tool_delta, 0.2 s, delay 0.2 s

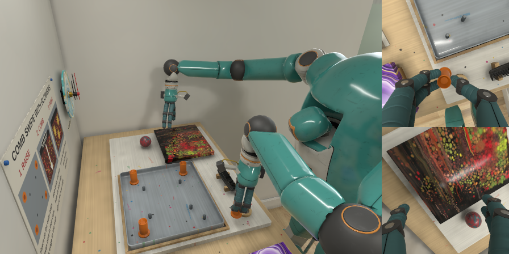R -89 516 1050, -4 98 -21, -13 -21 -97, 126, tips 0 -75 145, 12 74 147, -12 74 146. L 134 521 547, -13 99 2, 9 -1 100, 15, tips 0 16 146, 12 -16 146, -12 -16 147. Base. Camera 613, 0 46 89, 100 -1 0

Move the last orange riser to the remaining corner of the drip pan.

R500500500t500500500i500500500m500500500 L570503481499500505485t500492497i500504498m500507498
